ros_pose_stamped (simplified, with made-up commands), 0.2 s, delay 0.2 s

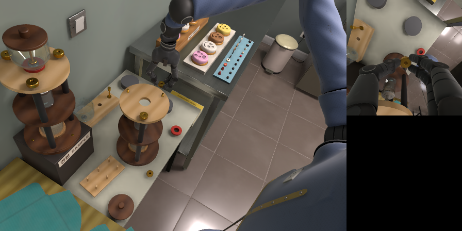R 758 -166 1018, -5 5 -100, -79 -62 1, 19, tips 0 -21 176, 15 21 178, -15 21 178. Camera 298 517 1816, 29 -56 -77, -75 -64 18
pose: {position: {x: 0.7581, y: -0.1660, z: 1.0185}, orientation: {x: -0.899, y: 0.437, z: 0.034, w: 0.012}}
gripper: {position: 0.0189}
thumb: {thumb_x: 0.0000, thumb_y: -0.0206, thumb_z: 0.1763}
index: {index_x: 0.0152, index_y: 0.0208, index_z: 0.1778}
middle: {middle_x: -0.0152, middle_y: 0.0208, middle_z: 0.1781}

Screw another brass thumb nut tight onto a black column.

pose: {position: {x: 0.7227, y: -0.1435, z: 1.0945}, orientation: {x: -0.955, y: 0.295, z: 0.039, w: 0.002}}
gripper: {position: 0.0039}
thumb: {thumb_x: 0.0000, thumb_y: -0.0135, thumb_z: 0.1736}
index: {index_x: 0.0152, index_y: 0.0156, index_z: 0.1760}
middle: {middle_x: -0.0152, middle_y: 0.0144, middle_z: 0.1761}
